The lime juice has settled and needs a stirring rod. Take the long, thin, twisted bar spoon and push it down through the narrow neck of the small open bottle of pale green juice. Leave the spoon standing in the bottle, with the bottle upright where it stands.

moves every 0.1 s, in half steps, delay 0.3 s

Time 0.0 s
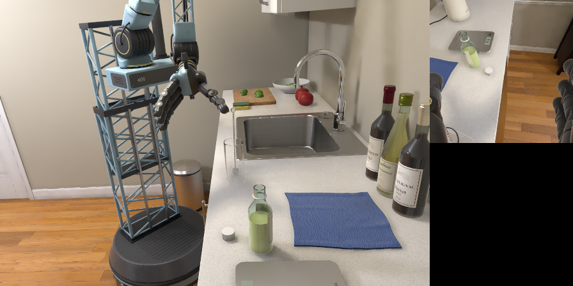C522 R479562468508549413401509496152t500408676i530590678m500590678r470590678e468420567

hold
Ri500503499r500503499
Ri500513494r500513494
Ri500520490r500520490
Ri500528482r500528482
Ri500522485r500522485
Ri500515489r500515489
Ri500508494r500508494
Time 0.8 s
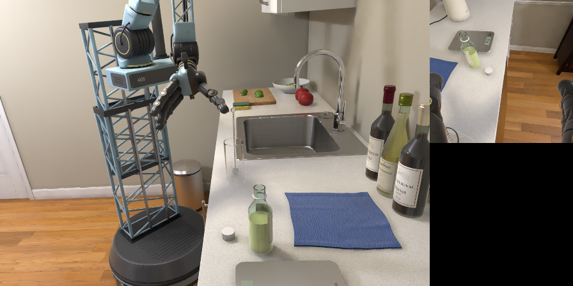C522 R479562468508549413401509496152t500408676i530605672m500590678r470605672e468420567

hold
hold
R501492506504498501500t500504500m500497500
R501480515507498504500t500507500m500493500
R500468518514494510500t500510500m500490500
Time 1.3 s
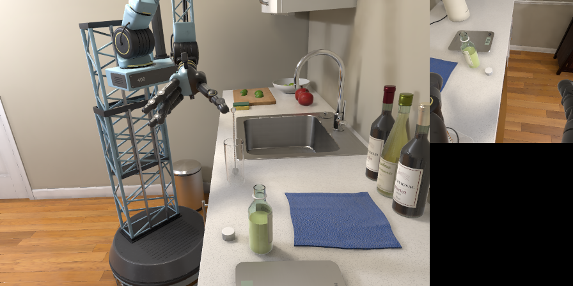C522 R479562468508549413401509496152t500407676i530624658m500590678r470624658e468420567

R502464517521490515500t500511500m500489500
R505464512529486517500t500510499m500490499
R507468506531482516500t500508499m500490499
R506472501532478512500t500506499m500490499
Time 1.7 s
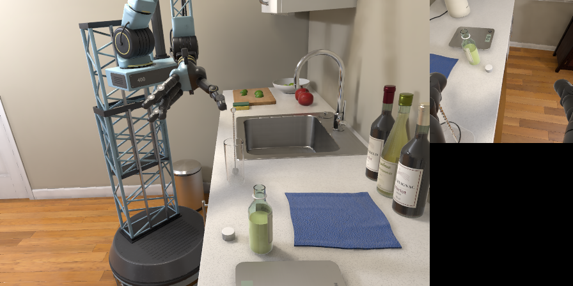C522 R479559471508554416400506494146t500414676i530625657m500583679r470625657e464415572

R505478497533474510500t500506500m500489500
R505482495527476506500t500507500m500489500
R501488496522480503500t500508500m500488500
R502492499516484502500t500509500m500488500
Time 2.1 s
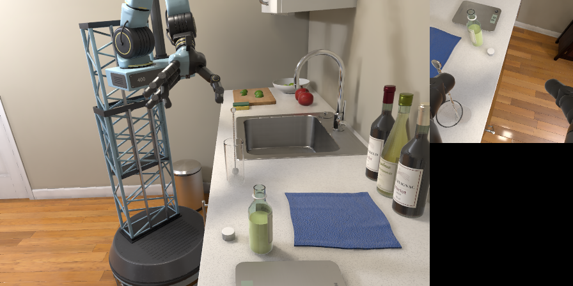C522 R481553473511570429402498482122t500425676i530625657m500570678r470625657e453408580

R501492496514486501500t500509500m500488500
R503494497513486499500t500509500m500488498
R503494497511486498500t500509500m500488492
R501494496509488496500t500509500m500489487
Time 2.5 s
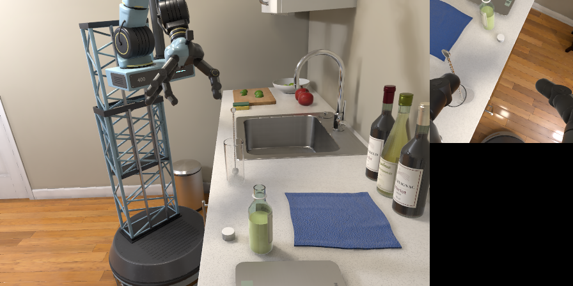C522 R482551472518580443405498468101t500432676i530625657m500556678r470625657e444405579

R502494499509488496500t500509500m500490485
R502496499507488496500t500509500m500490490
R503496497507488497500t500510496m500496495
R503496497509486498500t500511491m500496498e472502481
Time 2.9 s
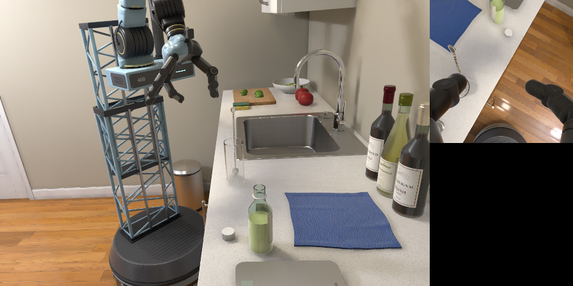C522 R482550472522584450408500460079t500441676i530625657m500542673r470625657e436404575

R505496497509482496500t500511486m500496499e470504479
R505494495510482492500t500511485
R503494495510482492500t500510489e469506474
R504494493511476490500t500507497e472508471
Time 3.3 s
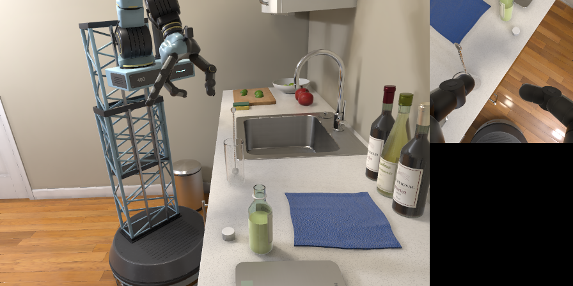C522 R483549471528586458413504452055t500454673i530625657m500532660r470625657e429405571

R510496492510468486500t500497505i500497502m500496499r500497502e470512462
R509498490509464481500t500494504i500499500m500499500r500499500
R509498488507464479500t500499498i500501499r500501499
R511500486506464477500t500504496m500502501
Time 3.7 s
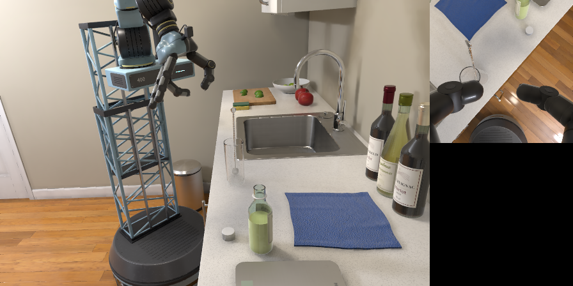C522 R484548471535587466419511443040t500466658i530625657m500529660r470625657e423406566

R515502487504466474500
R518506486502466474500m500501500
R518510486498466473500t500503500
R526520484497468477500
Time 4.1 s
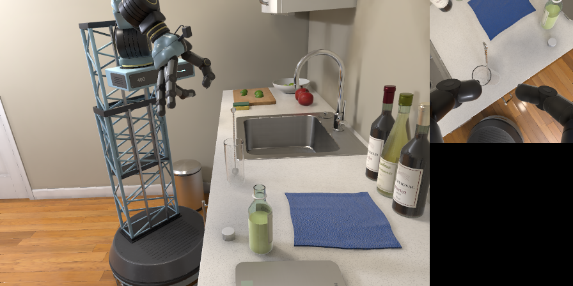C522 R487547469554583483440524424040t500464659i530625656m500528660r470625656e415410556

R538530480498474481500t500502500
R543534484499480487500
R536532488499488494500
R522520495
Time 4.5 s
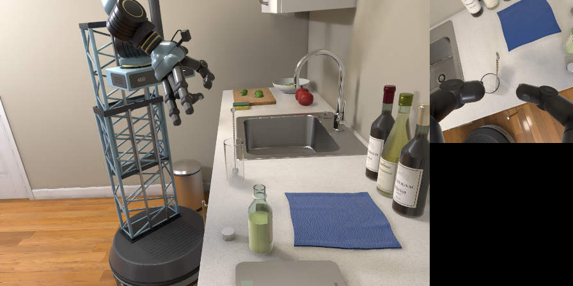C522 R491549466569573497464531412037t500468658i530625656m500528660r470625656e407418542

hold
R502502500500500502500
hold
hold
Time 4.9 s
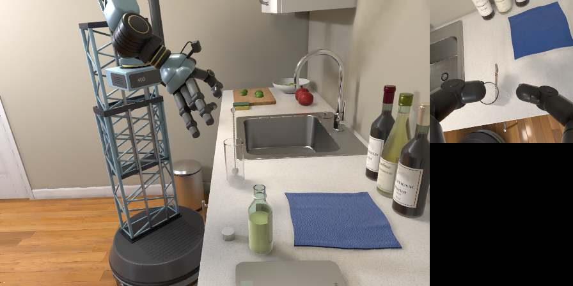C522 R498555464572569505475533409036t500469658i530625656m500528660r470625656e407426532

R510506502t500502500m500498500
R521512505t500505500m500494500
R533522508t500509500m500495500
R537528507t500504500m500495500
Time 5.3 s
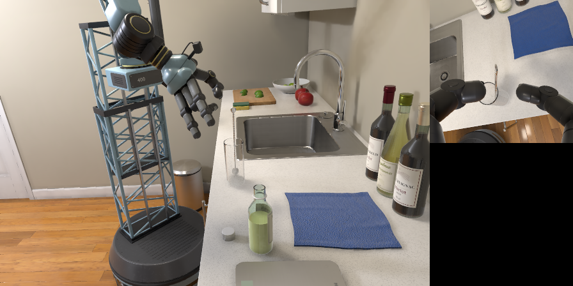C522 R499555464572569505474532409036t500469658i530625656m500528660r470625656e408426532

R537528507t500503499m500495500
R534526504t500502499m500495500
R526522504
R518514502t500503500
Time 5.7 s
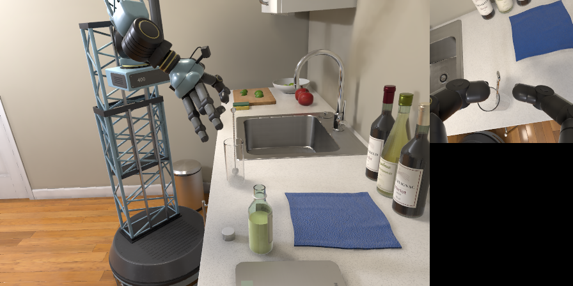C522 R504559465572569505474533409025t500475658i530625656m500523660r470625656e410429529

R508506502t500499500i500499501r500499501
Rt500501499i500496504m500496498r500496504
Rt500502500i500499500m500500501r500499500
R500500500t500502500i500499501m500498500r500499501
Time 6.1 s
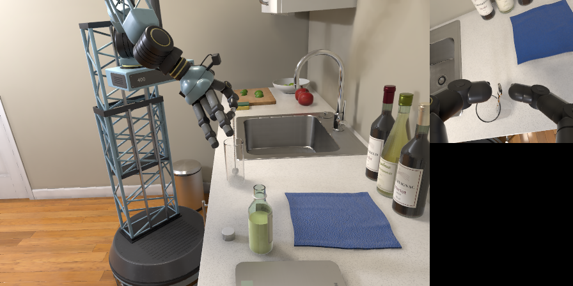C522 R510563466572569505474533409020t500476658i530625656m500519660r470625656e412432526

Rt500503499i500497503m500497499r500497503
Rt500502500i500503497m500497500r500503497
Rt500505500m500496500
Rm500496501
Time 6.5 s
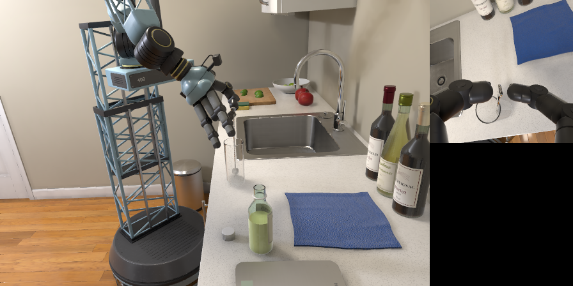C522 R510564466572569504474532409016t500478658i530622660m500517660r470622660e412432526

Rt500504500m500496500
Rt500504500m500495500
Rt500504500m500495500
Rt500504500
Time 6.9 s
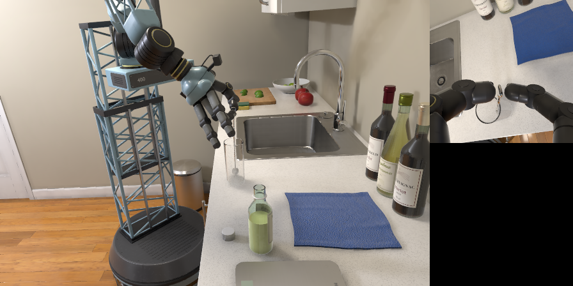C522 R510564466572569504474532409010t500481658i530623658m500514660r470623658e412432525

Rt500500499m500499500
Rt500501498i500496503m500497497r500496503
Ri500493506m500496496r500493506
Rt500503498i500493506m500495497r500493506
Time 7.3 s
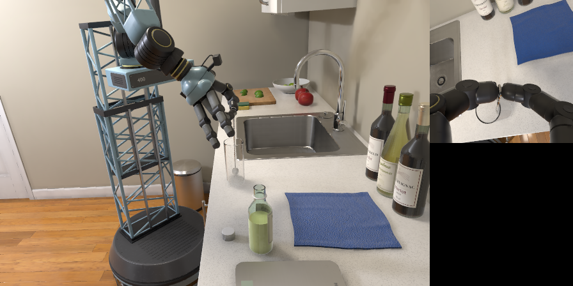C522 R510564466572569504474532409001t500485658i530625657m500509660r470625657e412432525

Rt500503499i500492506r500492506
Ri500492506m500496499r500492506
Ri500492506r500492506
Ri500492505r500492505
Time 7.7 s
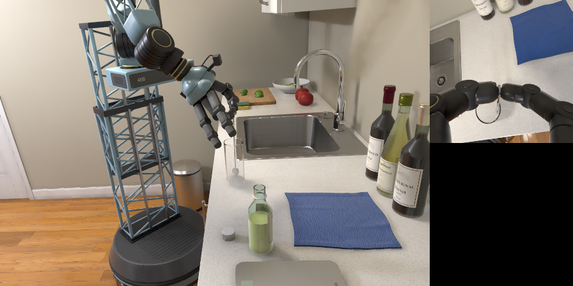C522 R510564466572569505474532409000t500485657i530619661m500508659r470619661e412432525

Ri500492505r500492505
R500490498i500493504r500493504
R503474495498500500500i500493504r500493504
R509450498496498501500
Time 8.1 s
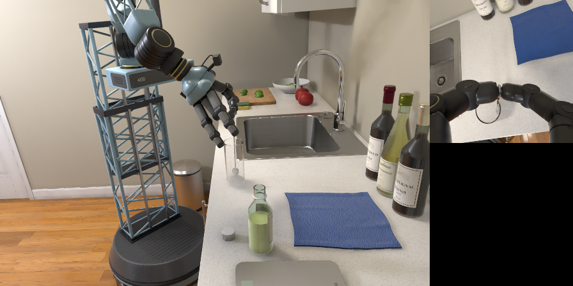C522 R510564466572569505474532409000t500485657i530610668m500508660r470610668e412432525

R515430508489494504500
R521416524484492506500
R528412538479490509500
R532414549475488510500
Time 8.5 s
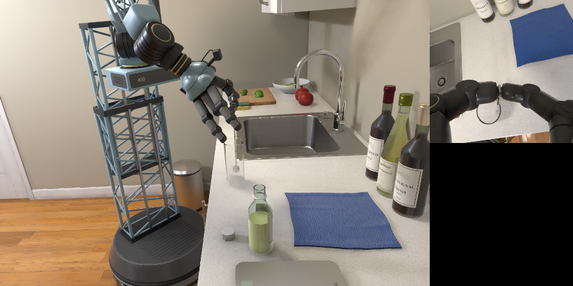C522 R511561465572569504474532409000t500485657i530603672m500508660r470603673e413429528

R532418555475486510500
R528418554475486510500
R523416551479488509500
R516418528484486506500
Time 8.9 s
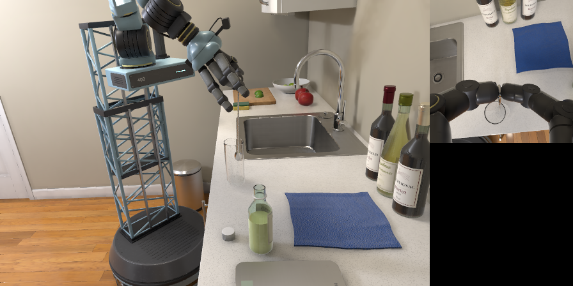C522 R516542471568574499480517404000t500485657i530601674m500508660r470601674e417417544

R509424496493480503500
R505448462500472502500
R504480441502464500500
R503508435502460500500
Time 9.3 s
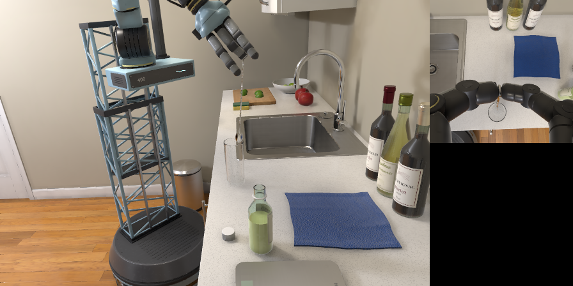C522 R520528481564577493487502401000t500485657i530601674m500508660r470601674e420407562

R502522433502460500500
R499530434500460500500
R499536436500460500500
R499540436500460500500
